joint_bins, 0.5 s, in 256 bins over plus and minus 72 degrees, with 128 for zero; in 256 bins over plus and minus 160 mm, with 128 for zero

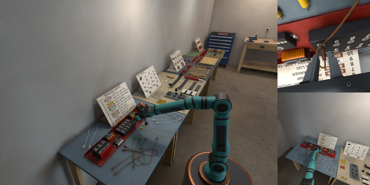R joints 19 5 108 -27 24 35, 780 -291 894, 59 -40 -70, 55 83 -1, 20. Base. Camera 761 895 1859, -3 -87 -49, -100 4 -1

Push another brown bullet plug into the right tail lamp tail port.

123 128 108 169 183 122 46 128 128 128
